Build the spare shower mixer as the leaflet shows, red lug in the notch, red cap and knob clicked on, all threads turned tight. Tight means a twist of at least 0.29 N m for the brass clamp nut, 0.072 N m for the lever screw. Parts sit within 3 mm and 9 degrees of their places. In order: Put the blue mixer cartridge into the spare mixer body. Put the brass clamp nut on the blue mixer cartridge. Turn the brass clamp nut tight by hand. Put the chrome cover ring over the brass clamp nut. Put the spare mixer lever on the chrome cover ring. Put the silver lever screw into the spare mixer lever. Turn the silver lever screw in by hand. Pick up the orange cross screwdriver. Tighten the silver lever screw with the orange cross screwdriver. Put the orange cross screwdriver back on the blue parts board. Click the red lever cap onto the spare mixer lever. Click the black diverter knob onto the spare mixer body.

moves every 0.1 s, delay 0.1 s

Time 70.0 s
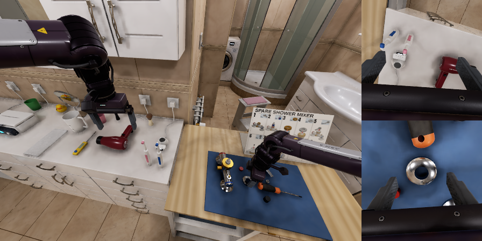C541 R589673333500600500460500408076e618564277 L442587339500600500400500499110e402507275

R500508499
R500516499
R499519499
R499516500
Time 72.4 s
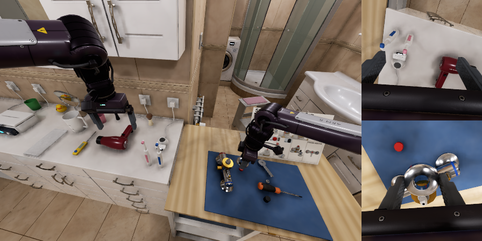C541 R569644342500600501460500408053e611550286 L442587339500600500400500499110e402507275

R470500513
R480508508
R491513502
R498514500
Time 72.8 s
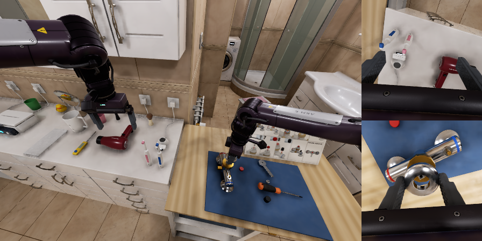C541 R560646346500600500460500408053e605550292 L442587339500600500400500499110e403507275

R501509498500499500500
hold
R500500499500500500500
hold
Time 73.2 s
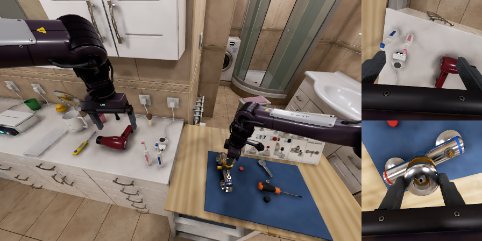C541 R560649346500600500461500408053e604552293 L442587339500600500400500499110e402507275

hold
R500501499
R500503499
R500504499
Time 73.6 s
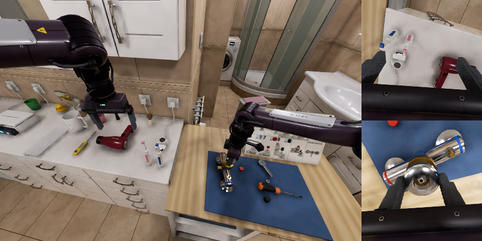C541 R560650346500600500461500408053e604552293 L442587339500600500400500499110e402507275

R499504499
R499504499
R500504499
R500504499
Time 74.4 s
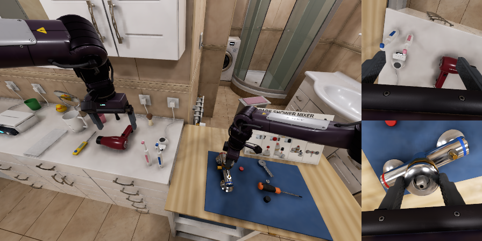C541 R560654346500600500461500408053e603554294 L442587339500600500400500499110e402507275

R500504499
R500504499
R500503498
R500503498
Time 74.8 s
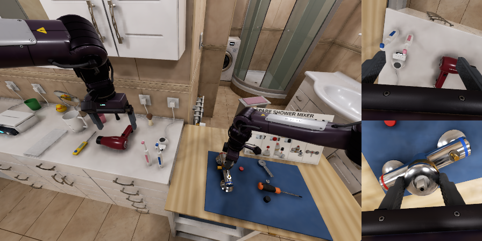C541 R560656346500600500461500408053e603555294 L442587339500600500400500499110e402507275

R500499499
hold
hold
hold
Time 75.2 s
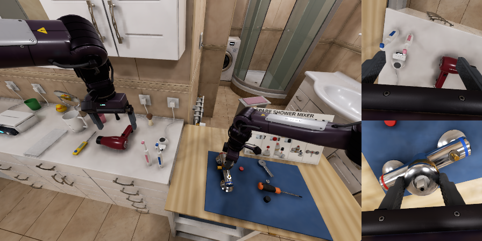C541 R560656346500600500461500408053e603555294 L442587339500600500400500499110e402507275

hold
hold
R499500498500500500518
hold
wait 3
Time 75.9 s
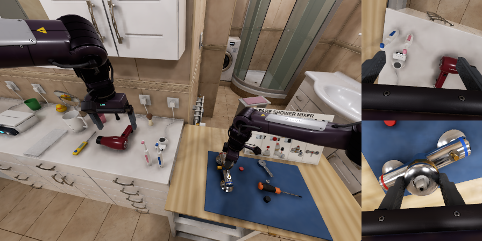C541 R560656346500600500461500408057e603555294 L442587339500600500400500499110e402507275

R500499499
R500496499
R501485499500499500500
R506476500500495500500
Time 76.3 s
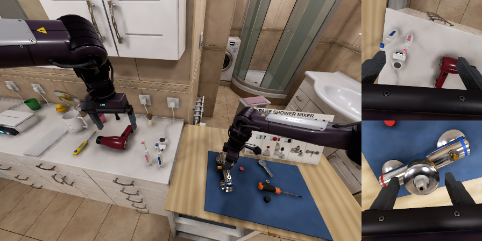C541 R560653346500600500461500408071e603554293 L442587339500600500400500499110e402507275

R522478504500481500500
R537487506500467500500
R546499508500459500500
R550509509500456500500e505496495
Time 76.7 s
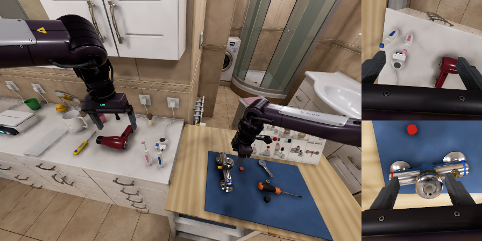C541 R574648349500600500504500400071e608550289 L442587339500600500400500499110e403507275

R551518509500454500500e501498499
R550523509501453500500e498506502
R549526509501454500500e499516503
R549526509501455499500e496522506
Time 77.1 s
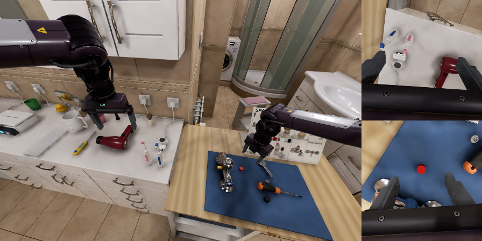C541 R596657354499600500568500426071e609552288 L442587339500600500400500499110e402507275

R548526508501456499500e492524509
R544524507500459500500e486526511
R533519505500468500500
R521512504501478499500
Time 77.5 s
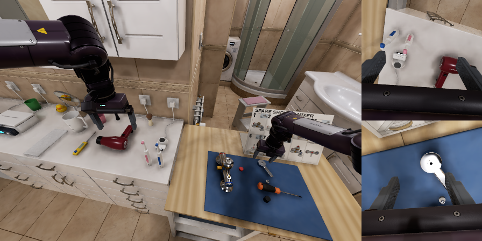C541 R614668357499600499596500472071e606561291 L442587339500600500400500499110e402507275

R510504501501489499500
hold
hold
hold
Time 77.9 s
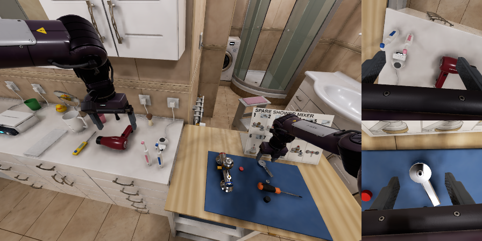C541 R618670358500600500599500487071e604563293 L442587339500600500400500499110e402507275

R499499499
R499499499500500500490
R498506498500499500500
R496517497500498500500
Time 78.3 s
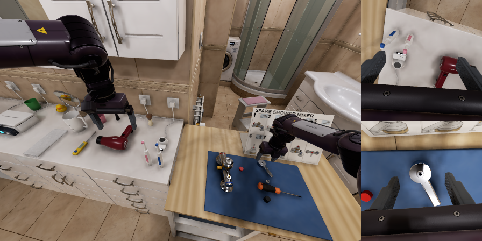C541 R618671358500600500599500487071e603564293 L442587339500600500400500499110e402507275

R496523497
R498523498
R499516499
hold
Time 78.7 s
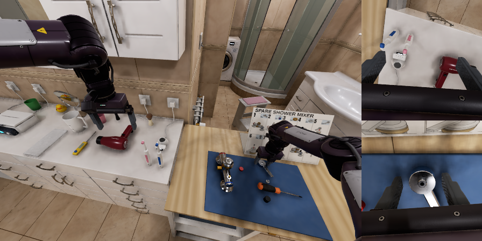C541 R617681358500600499599500488061e598571295 L442587339500600500400500499110e402507275

hold
R499498498
hold
R499499498
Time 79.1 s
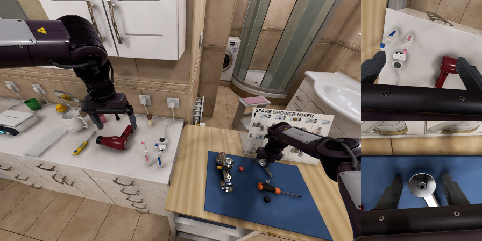C541 R618681358500600500599500488061e598571295 L442587339500600500400500499110e402507275

hold
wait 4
R499498497
hold
hold
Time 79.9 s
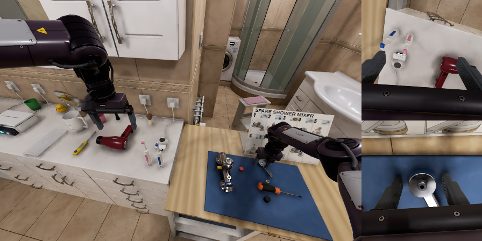C541 R617681358500600500599500488061e599571295 L442587339500600500400500499110e402507275

R499498498500499500460
R499498498500499500460
R499498498501500500460
hold
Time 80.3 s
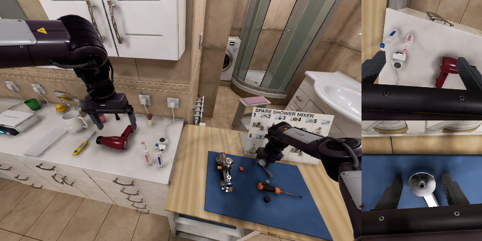C541 R617681358500600500599500489061e599571295 L442587339500600500400500499110e402507275

hold
R499499498500500500460
R499499498500500500461
hold
hold
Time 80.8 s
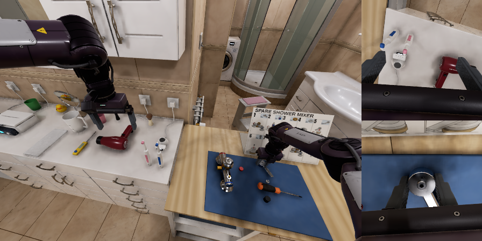C541 R618681358500600500599500489039e600571294 L442587339500600500400500499110e402507275

R496492498500503500500
R492481497500507500500
R481471495500516500500
R468465491499528500500
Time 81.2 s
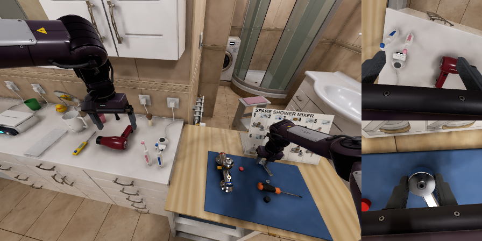C541 R613674357500600501597500476039e604565291 L442587339500600500400500499110e402507275

R460463490499535500500
R458464490500537500500
R457464490500538500500
R458465490499538500500
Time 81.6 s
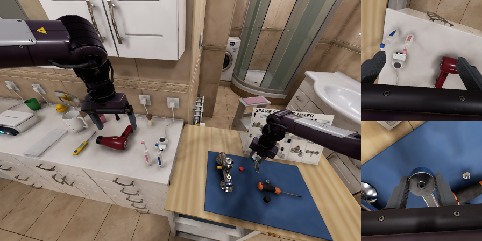C541 R598661354500600501575500433039e610561287 L442587339500600500400500499110e402507275

R458466490499538501500e499491503
R457467490500539501500e494482507 Le503501502
R456473490500539500500e490478510
R455482490499540500500e486479514
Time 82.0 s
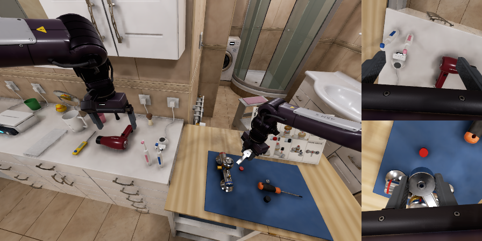C541 R580646350500600501525501403039e611555285 L442586339500600500400500499110e402507275

R458491490499539500500e483489516
R460497491500536501500e483493515
R471504493500526501500e486496512
R486509496500514500500
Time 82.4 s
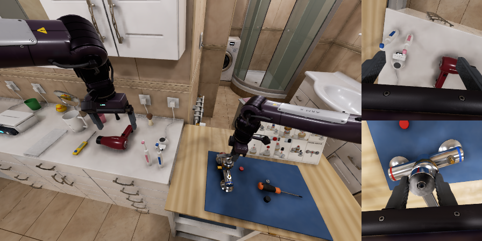C541 R561644346500600500467500406039e605548292 L442587339500600500400500499110e403507275

R496509498
hold
R500500498500500501500
hold
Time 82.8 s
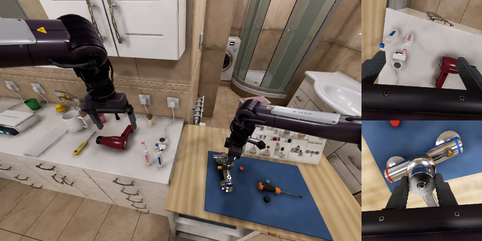C541 R560646346500600500463500407039e604549293 L442587339500600500400500499110e402507275

hold
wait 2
R500499500
hold
hold
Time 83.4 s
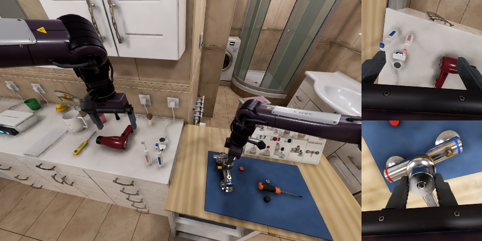C541 R560646346500600500463500407039e604549293 L442587339500600500400500499110e403507275

hold
R500500499
R500502499500501500500
R500503499
R500503499
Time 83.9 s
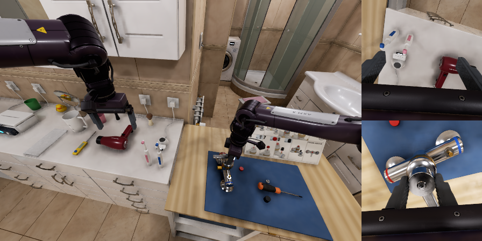C541 R560647346500600500462500407039e604550293 L442587339500600500400500499110e403507275

R500503499
R500502500
hold
R500500498
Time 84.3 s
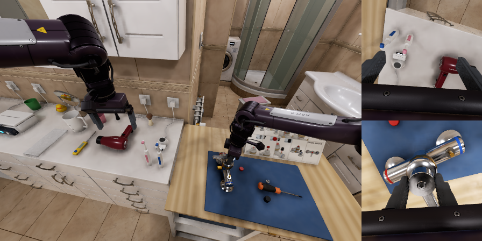C541 R560649346500600500462500407039e604550293 L442587339500600500400500499110e403507275

hold
R501500498
R501501499
R501502499
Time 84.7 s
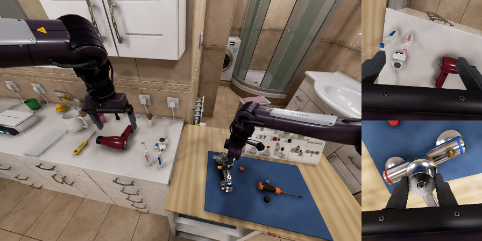C541 R560649346500600500462500407039e604551293 L442587339500600500400500499110e403507275

R500503499
R500504499
R500504499
R500503499
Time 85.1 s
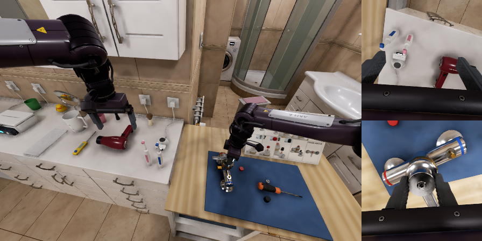C541 R560651346500600500462500407039e603551293 L442587339500600500400500499110e403507275

R501503499
R501504499
hold
R501504499
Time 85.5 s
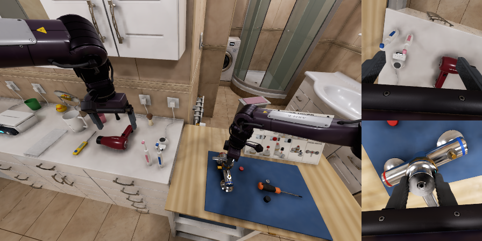C541 R560652347500600500462500407039e604552294 L442587339500600500400500499110e403507275

hold
R501500499
hold
hold
hold
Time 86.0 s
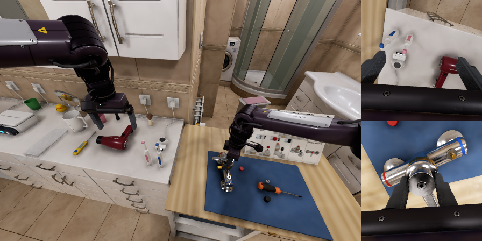C541 R560652346500600500462500407039e603552294 L442587339500600500400500499110e403507275

hold
hold
R501500499500500500517
hold
hold
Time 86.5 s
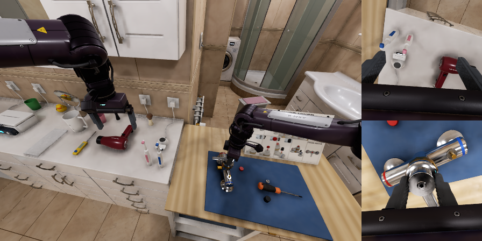C541 R560652346500600500462500407039e603552294 L442587339500600500400500499110e403507275

hold
hold
R499499498
R499496498
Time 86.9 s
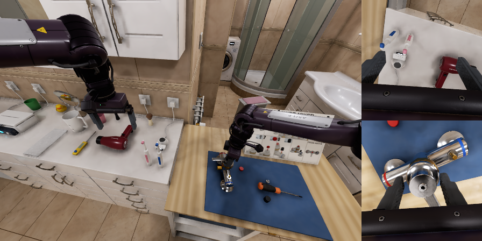C541 R560652346500600500462500407056e603552294 L442587339500600500400500499110e402507275

R501487498500498499500
R508485497500492499500
R524496493500478500500
R539510489500465500500
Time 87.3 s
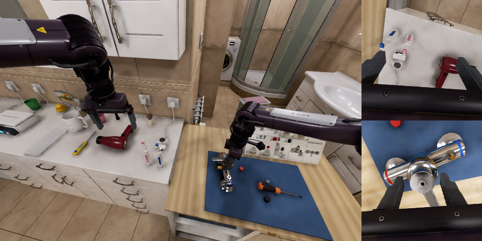C541 R562648346501600500467500405056e605550292 L442587339500600500400500499110e403507275

R546518487500460500500
R547521487500459500500e516501483
R547521488500458500500e516506482
R545521488500457500500e514511483
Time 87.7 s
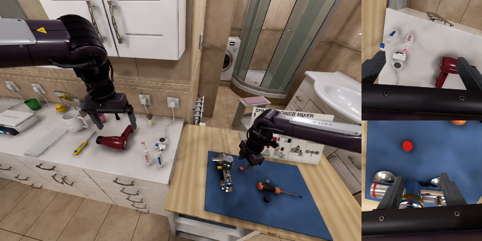C541 R580656341500600500524500403056e613551284 L442587339500600500400500499110e402507275

R545521487500457500500e512512484
R545520488500458500500e511513484 Le503500504
R544520488500460500500e507512488
R539517489500464500500e505510492
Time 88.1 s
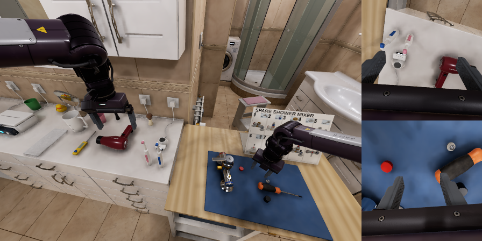C541 R601665336500600500578500437056e619556276 L442587339500600500400500499110e402507275

R529512492501472500500e504509494
R518508494501482499500
R508503497501491499500
hold
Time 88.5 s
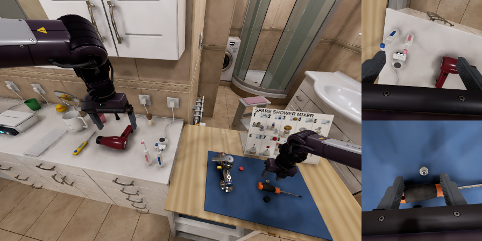C541 R614671333500600500597500475056e621559272 L442587339500600500400500499110e402507275

hold
hold
hold
R498507499500501500473
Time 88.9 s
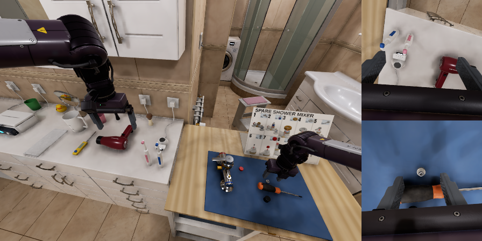C541 R615672333501600500597500478056e621559271 L442587339500600500400500499110e402507275

R498515498
R498516498
R499513499500500500500
R499508499
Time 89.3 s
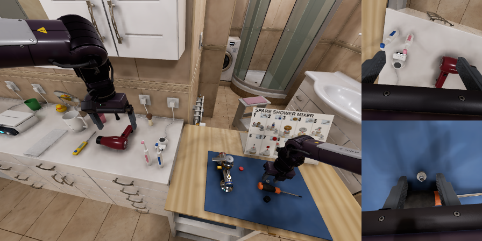C541 R615678333500600500597500477037e620561273 L442587339500600500400500499110e402507275

hold
hold
hold
hold
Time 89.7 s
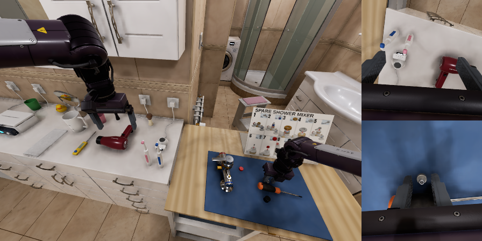C541 R615679333500600500597500477029e620562274 L442587339500600500400500499110e402507275

hold
R499499499500500500471
hold
hold
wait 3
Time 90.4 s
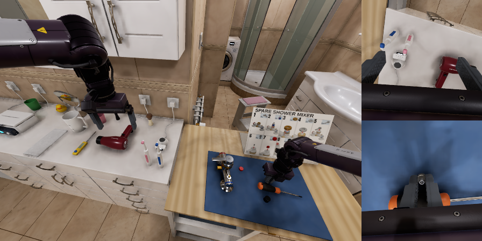C541 R615679333500600500597500477009e620562274 L442587339500600500400500499110e402507275

R499496499
R499491499
R496484500500496500500
R490477502500489500500
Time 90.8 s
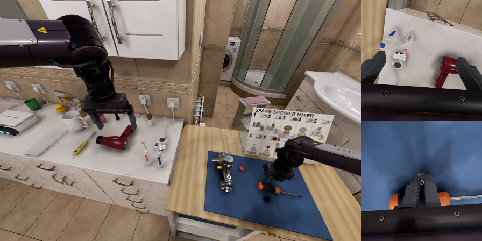C541 R615677332500600500597500478008e620561273 L442587339500600500400500499110e402507275

R480472504500478500500
R469468506500465500500
R463466508500458500500
R461465508500455500500
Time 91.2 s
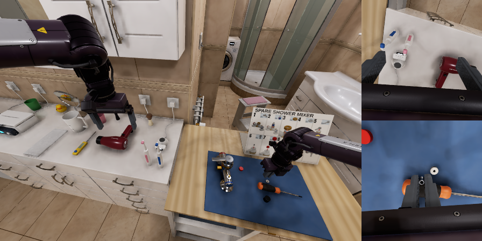C541 R604664335500600501598500519008e620555274 L442587339500600500400500499110e402507275

R461465508499455500500
R461465509499455500500
R461466509500455500500
R461468508500455500500
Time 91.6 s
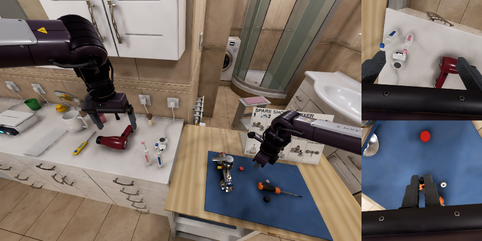C541 R590651339500600500570500572008e618550278 L442587339500600500400500499110e402507275

R462474508500455500500
R462482508500455500500
R462490508500456500500
R464495508500458500500
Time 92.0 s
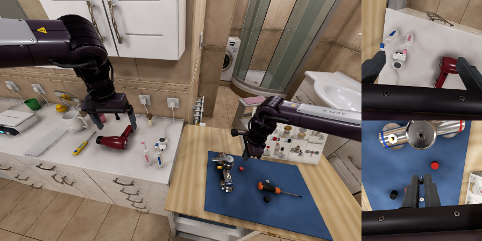C541 R573640343500600500507500600008e611543285 L442587339500600500400500499110e402507275

R471501506500466500500
R482507503500479500500
R492507501500490501500
R498503500e495500504
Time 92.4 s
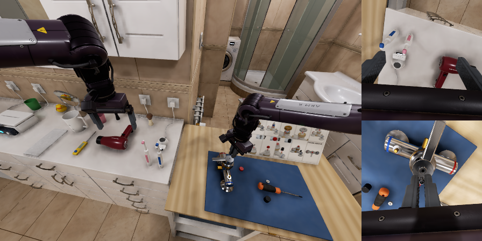C541 R561640346501600500458500591008e603541292 L442587339500600500400500499110e403507275

Re496499503
R500499498
hold
R500500499
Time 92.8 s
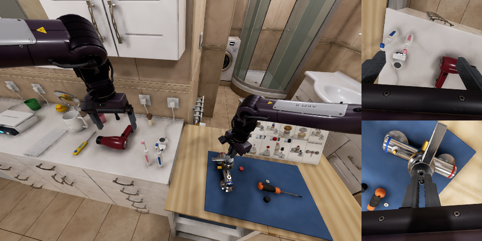C541 R560641346500600500456500590008e602541293 L442587339500600500400500499110e402507275

R501502498500500499500
R501504498
R500504498
R500504498
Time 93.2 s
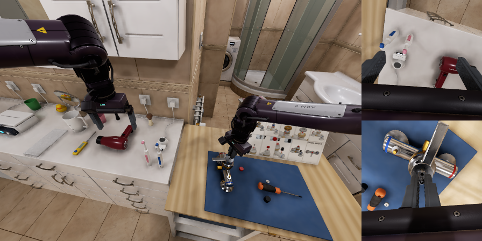C541 R560643346500600500456500590008e602542293 L442587339500600500400500499110e402507275

R500504498
R500504499
R500504499
R500504499
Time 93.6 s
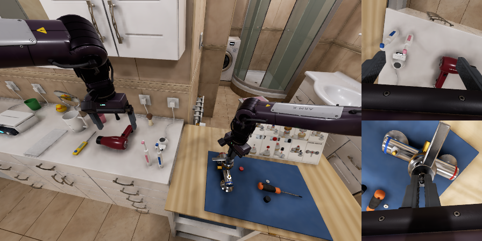C541 R560645346500600500456500590008e602543293 L442587339500600500400500499110e402507275

R500504499
R500504499
R500504498
R500503498
